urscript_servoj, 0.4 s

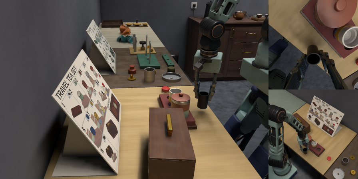R joints -28 19 -19 141 -4 28 -48, 306 15 90, -8 -15 -99, 88 -48 0, 40. Torso joints 391. Base. Camera 659 846 518, -7 -90 -43, -100 8 0
servoj([-0.4967, 0.3264, -0.3305, 2.4542, -0.0634, 0.4827, -0.8317])
rq_move(182)
set_torso([0.391])
set_base([0.000, 0.000, 0.0000])

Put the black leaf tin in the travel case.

servoj([-0.4121, 0.2403, -0.4168, 2.3484, -0.1604, 0.6356, -1.1427])
rq_move(254)
